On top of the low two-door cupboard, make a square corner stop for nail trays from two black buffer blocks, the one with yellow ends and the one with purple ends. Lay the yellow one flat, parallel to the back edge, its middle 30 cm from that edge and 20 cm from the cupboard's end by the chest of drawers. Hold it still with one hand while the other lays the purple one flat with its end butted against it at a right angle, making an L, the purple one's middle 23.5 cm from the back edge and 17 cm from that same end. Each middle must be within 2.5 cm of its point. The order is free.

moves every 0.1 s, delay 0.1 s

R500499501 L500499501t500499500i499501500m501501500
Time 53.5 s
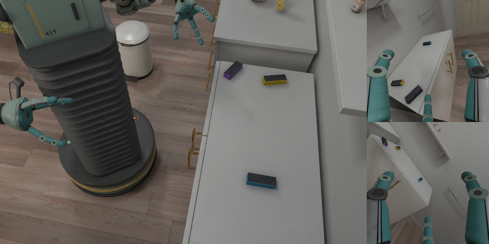C555 R415675379600507502505463407142t500418647i571541647m429541647e291687395 L514689484533529410408490463142t500582647i571459647m429459647e439708557

L501498501t500491500i492505500m508505500
L504497501t500488500i490506500m510506500
L505497501t500489500i490505500m510505500
Lt500492500i490505500m509505500
L501499500t500494500i490505500m510505500
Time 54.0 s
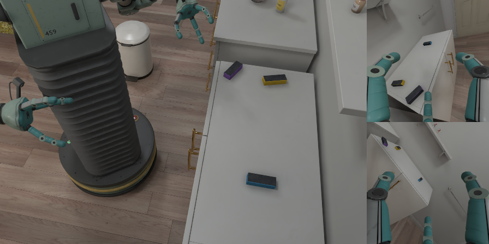C555 R415676379600507502505463407142t500418647i571541647m429541647e291688395 L516688484533529410408490463122t500569647i560465647m440465647e440708557

Lt500495500i491506500m510506500
Lt500495500i491506500m509506500
Lt500493500i490506500m510506500
Lt500492500i490506500m510506500
L500499502t500492500i490506500m510506500
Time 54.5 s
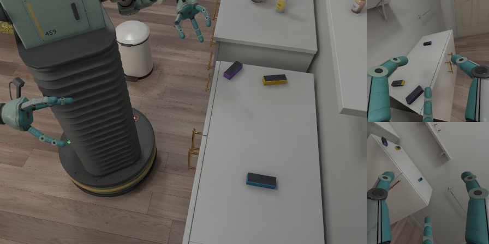C555 R415676379600507502505463407142t500418647i571541647m429541647e291688395 L516688484533529410408490463093t500560647i545474647m455474647e441708557

Lt500492500i490505500m510505500
L499498502t500492500i496502500m504502500
L499498502t500492500i496502500m504502500
Lt500489500
Lt500497499i493504498m507504498
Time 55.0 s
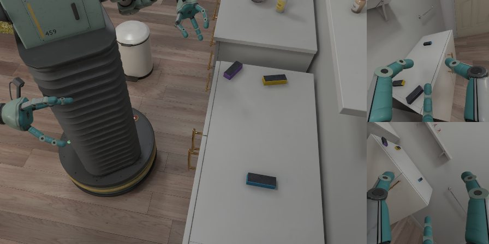C555 R415676379600507502505463407142t500418647i571541647m429541647e291688395 L516688484533529410408490463070t500547647i536479647m464479647e440707558

Lt500489497i483510495m517510495
Lt500497499i497502499m503502499
L501500500499500501500t500489498i493504498m507504498
L503501498499500503500t500501502i509495503m491495503
L506502494498501506500
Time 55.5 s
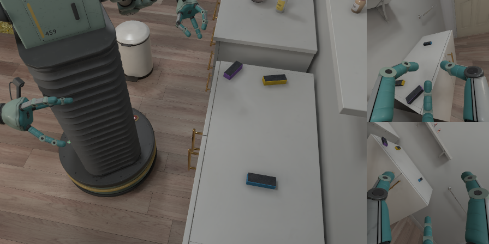C555 R415676379600507502505463407142t500418647i571541647m429541647e291688395 L516688484533529410408489463046t500535645i526485644m474485644e440707558

L509503490497502510500e520505496
L512505486495502514500t500502500i504498500m496498500e526507493
L515506482495502518500e533508491
L517507478495502522500e539507491
L519506474496503525500e546505489
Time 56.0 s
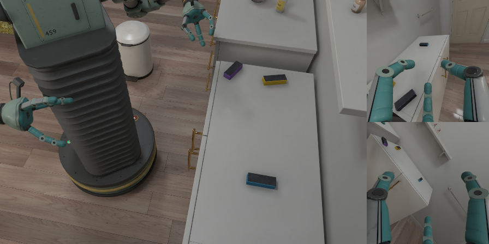C555 R415676379600507502505463407142t500418647i571541647m429541647e291688395 L520690478524529408411469467062t500539647i534481646m466481646e449710555

L521507470498503528500e551503487
L523506467500502530500e556500484
L524506464502501532500e559496482
L525504463505500534500e562492479
L526503462508498535500e564486477
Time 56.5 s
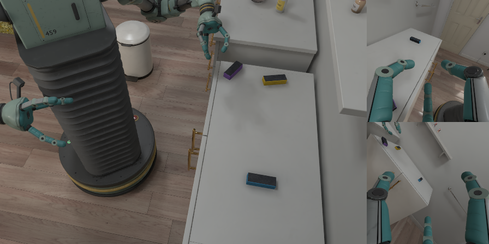C555 R415676379600507502505463407142t500418647i571541647m429541647e291688395 L530694463506535407433432470063t500539647i534480646m466480646e472711549

L527501463512496535500e566481476
L528499465515493535500e565474475
L530496468518489534500e563468475
L532493473521485532500e560461475
L534491479523481530500e556456476
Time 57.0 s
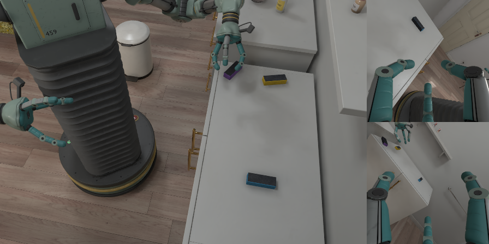C555 R416676379600507502505463407142t500418647i571541647m429541647e291687395 L542695447490554416479416449063t500539647i534480646m466480646e501702538

L536487486524476527500e551451478
L539483493524471525500e545448481
L541479500523467522500e540444484
L542475508522464519500e534441487
L542471515521461515500e527442490
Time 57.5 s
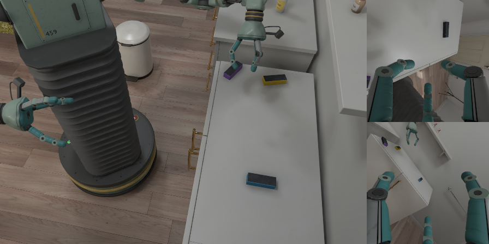C555 R416676379600507502505463407142t500418647i571541647m429541647e290687395 L560690443493578437536443426063t500539647i534480646m466480646e523680528

R498498501 L541467522519459513500e521442493
L539465527516457510500e515444497
L536462531514457508500e510447499
L532461534511459505500
L528462536509461503500
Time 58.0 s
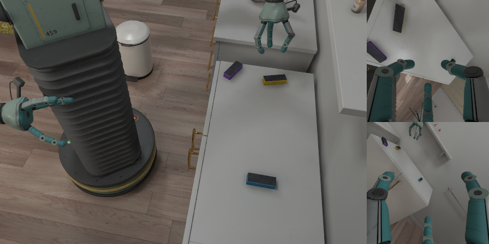C555 R415675380600507502505463407142t500418647i571541647m429541647e290687395 L579676453510592462584472455063t500539647i534480646m466480646e533654525

L524465536507464502500
L519467534505467501500
L514470531503472500500
L510475527502477500500e498476503
L507481521502482500500e497479503
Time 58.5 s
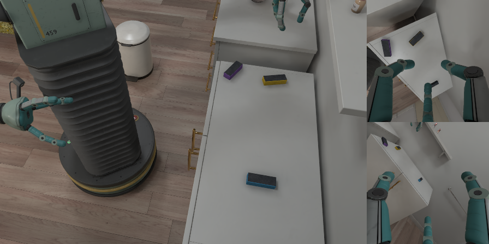C555 R415675380600507502505463407142t500418647i571541647m429541647e290687395 L590661469523595479597476501063t500539647i534480646m466480646e533637527

L504486515501488500500e496483505
L501492509501494499500e499492501
Le500497500
hold
L497499501500500500500
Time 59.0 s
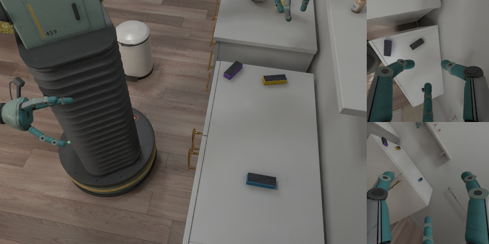C555 R415676380600507502505463407142t500418647i571541647m429541647e290687395 L592657474526595484596476514063t500539647i534480646m466480646e532632528

hold
hold
R499500501 L498500501
R499503501e501505500 L498503501e500502500
R499509500e501511500 L498508501e500507500
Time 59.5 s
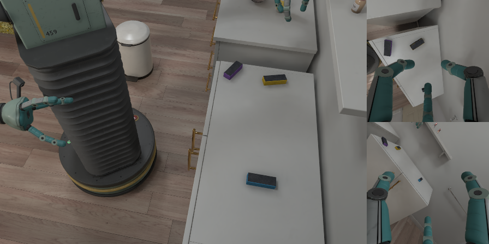C555 R416676380600507502505463407142t500418647i571541647m429541647e290687395 L592657474526595484596476514063t500539647i534480646m466480646e532632528

R498515500e501517499 L498514501e500514500
R498520500e501522499 L498519501e500520500
R498524500e501525499 L498524502e500526500
R499528501e501528501 L497527502e501531500
R499529501e501528502 L497529502e501534499
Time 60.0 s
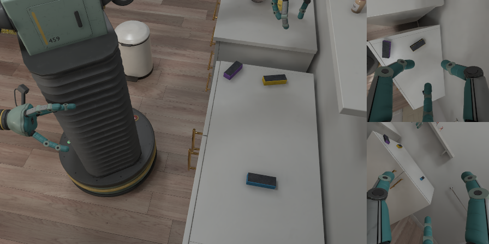C555 R415684379600507503505463407142t500418647i571541647m429541647e290695395 L592666474526595484596476514063t500539647i534480646m466480646e532639528

R499525501e501526501 L497525501e501528499
R499522500e501524500 L498522501e500524500
R498521500e501523499 L498520501e500521500
R498522500e501524499 L498522501e500523500
R498524501e501525499 L498523502e500525500
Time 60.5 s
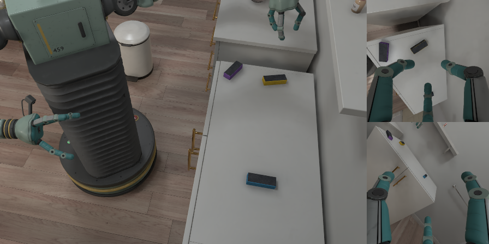C555 R415696379600507502505463407142t500418647i571541647m429541647e290706396 L592678473526595484596476514063t500539647i534480646m466480646e532652528

R499525501e501526499 L498525502e500526500
R499523501e501525499 L498523502e500524500
R499522500e501524499 L498522501e500522500
R499521500e501523499 L497521501e500521500
R499521500e501523499 L497521501e500522500
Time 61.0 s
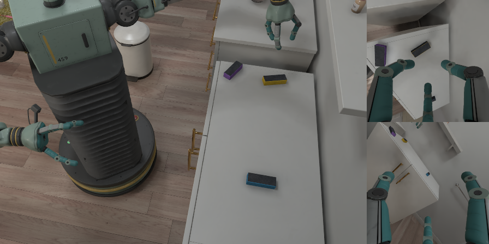C555 R415707380600507502505463407142t500418647i571541647m429541647e290717396 L592689474526595484596476514063t500539647i534480646m466480646e532663528

R499523501e501524500 L498522501e500525500
R499523501e501524500 L498522501e500524500
R499522501e501524500 L498522501e500523500
R498520500e501523499 L498520501e500521500
R498522500e500524499 L498522502e500524500
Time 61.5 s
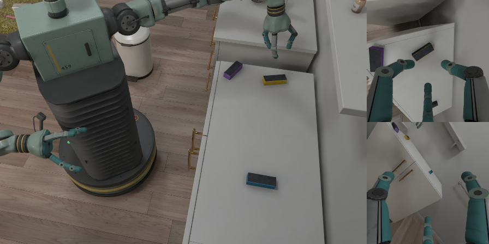C555 R416718380600507502505463407142t500418647i571541647m429541647e290727396 L592699473526595484596476514063t500539647i534480646m466480646e532674528

R498525500e500526499 L498524502e500526500
R499525501e501527499 L498525501e500526500
R499525501e501527499 L498525501e500525500
R499524501e501527499 L498524501e500524500
R499524500e501527499 L498524501e500524501
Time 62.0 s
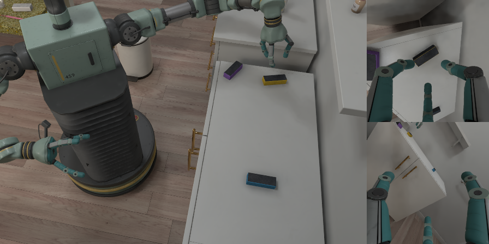C555 R415729380600507503505463407142t500418647i571541647m429541647e290739396 L592711474526595484596476514063t500539647i534480646m466480646e532685528

R499522500e501525498 L498521501e499520501
R499517500e501522497 L498517501e499515501
R499512501e502515497 L498511502e498510501
L498505501e499506501
R499502501
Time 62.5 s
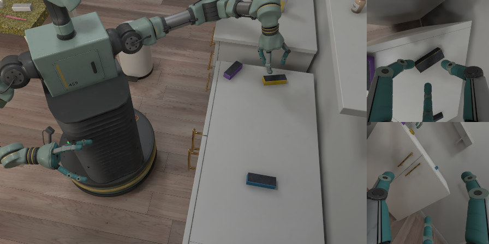C555 R415737379600507502505463407142t500418647i571541647m429541647e290749395 L592719474526595484596476514063t500539647i534480646m466480646e532693528

hold
hold
R499500500
hold
hold
L501501501
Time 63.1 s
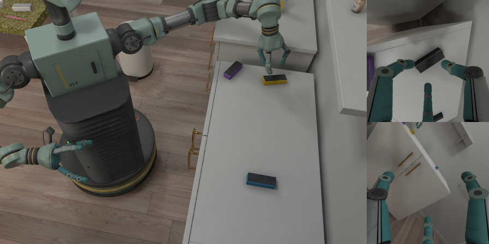C555 R415738380600507503505463407142t500418647i571541647m429541647e290749395 L592719474526595484596476514063t500539647i534480646m466480646e532694528

L506503499
L514508497
L521512495
L524517494
L524518493499499499500
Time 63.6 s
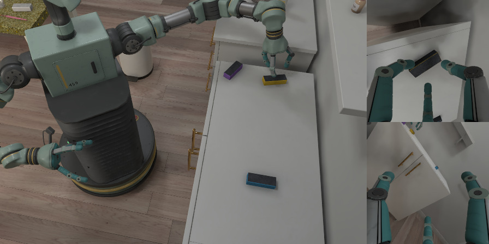C555 R415738379600507502505463407142t500418647i571541647m429541647e290749395 L597723472526595484596476514063t500539647i534480646m466480646e532689527

L517520495
L509521498
L502519500
L499515501
L499509501
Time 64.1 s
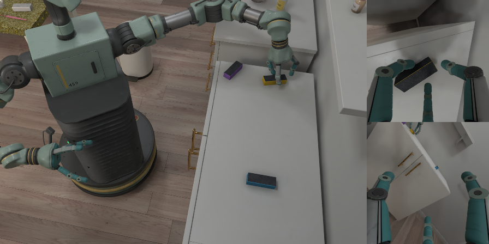C555 R415738379600507502505463407142t500418647i571541647m429541647e290749395 L603732470526595484596476515063t500539647i534480646m466480646e533689522

L499504501
hold
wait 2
Lt500498500i499500501m502501500
Lt500489500i491504501m509505500
Lt500488500i490505501m510506500
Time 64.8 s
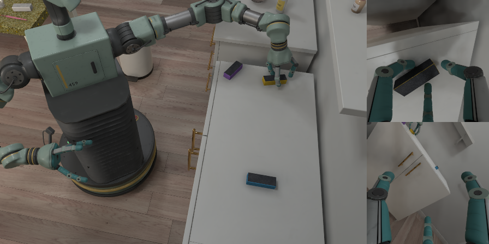C555 R415738379600507502505463407142t500418647i571541647m429541647e290749395 L603734470527595484596476515062t500539647i534481646m466480646e533690523

Lt500488500i490505500m510506500
Lt500497499i497502499m503502499
Lt500497499i496502499m504502499
Lt500496499i495503499m505503499
hold
